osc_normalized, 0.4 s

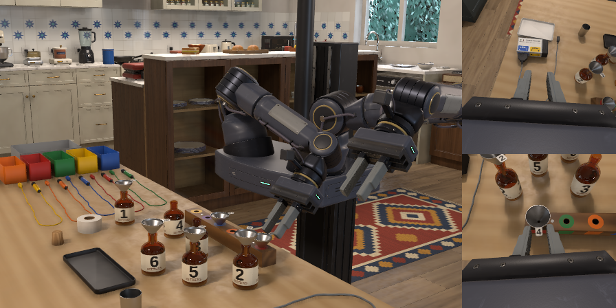R 414 340 65, 71 -1 -70, -1 -100 0, 26. L 461 586 221, 74 0 -67, 0 -100 0, 26. Camera 1227 1161 499, -63 -75 -22, -77 64 1

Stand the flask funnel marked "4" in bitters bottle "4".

[-0.003, 0.003, 0.000, 0.002, -0.005, -0.001, 0.84, 0.000, 0.000, 0.000, 0.000, 0.000, 0.000, 0.53]
